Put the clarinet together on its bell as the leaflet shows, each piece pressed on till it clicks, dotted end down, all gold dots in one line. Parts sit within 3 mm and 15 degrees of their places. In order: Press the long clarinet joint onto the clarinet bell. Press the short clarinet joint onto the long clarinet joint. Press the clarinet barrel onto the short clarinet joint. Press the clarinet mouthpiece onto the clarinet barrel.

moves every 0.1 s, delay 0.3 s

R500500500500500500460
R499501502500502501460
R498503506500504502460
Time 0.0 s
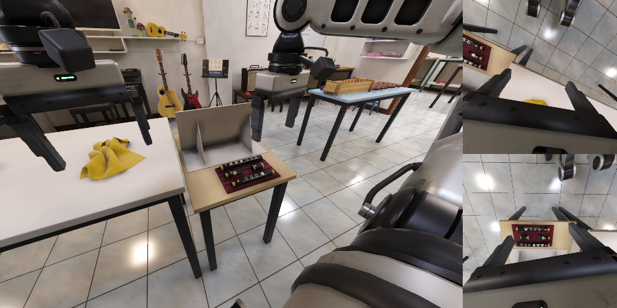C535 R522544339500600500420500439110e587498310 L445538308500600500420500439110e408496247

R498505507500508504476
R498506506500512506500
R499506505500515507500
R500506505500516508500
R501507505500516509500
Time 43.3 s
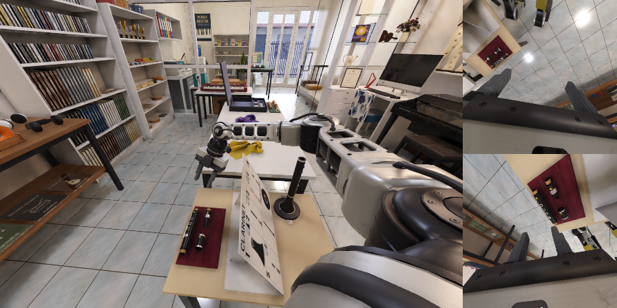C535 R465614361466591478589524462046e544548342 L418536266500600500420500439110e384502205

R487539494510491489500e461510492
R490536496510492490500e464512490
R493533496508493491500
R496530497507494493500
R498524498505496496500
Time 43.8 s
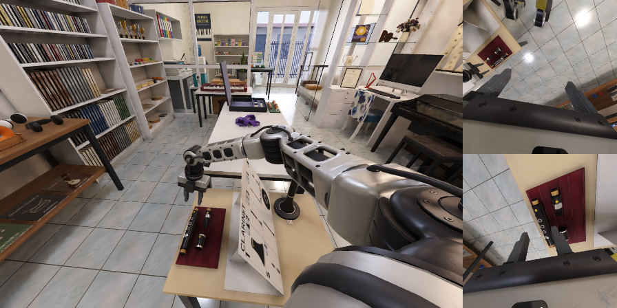C535 R455639358492599493599507484046e521555338 L418536266500600500420500439110e384502205

R499517499
R500509500501500499500
R500503500
hold
hold
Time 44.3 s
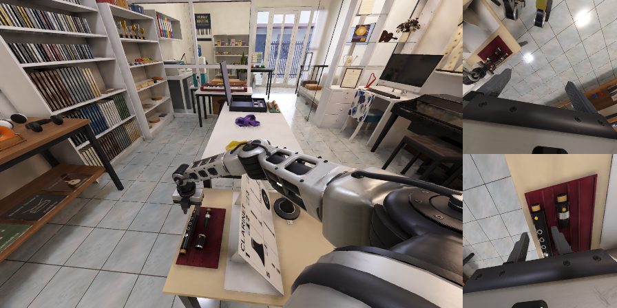C535 R454651357500600500600500490046e513561333 L418536266500600500420500439110e384502205

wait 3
R500504500
R500509499
R500514499
R500517500
R500516499500499501500
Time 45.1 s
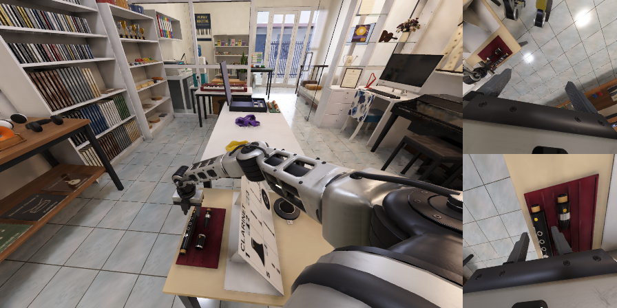C535 R454653356500600500600500490046e512562332 L418536266500600500420500439110e384502205

R501513499
R500510500
R499507500
R500504500
hold
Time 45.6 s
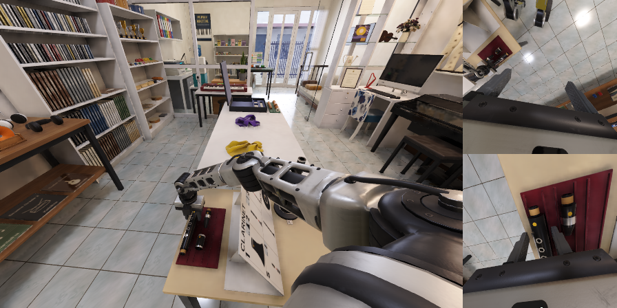C535 R454660356500600500600500491046e509567329 L418536266500600500420500439110e384502205

R500500500
hold
R500500500500500500460
R500500500500500500460
R500500500500500500469
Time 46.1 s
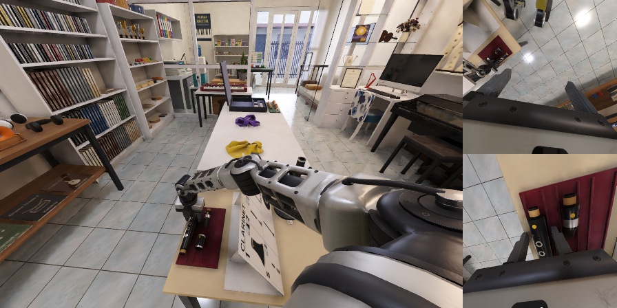C535 R454661356500600500600500491045e509568328 L418536266500600500420500439110e384502205

hold
hold
hold
R500490500
R500479501499501500500
R500468504497503504500
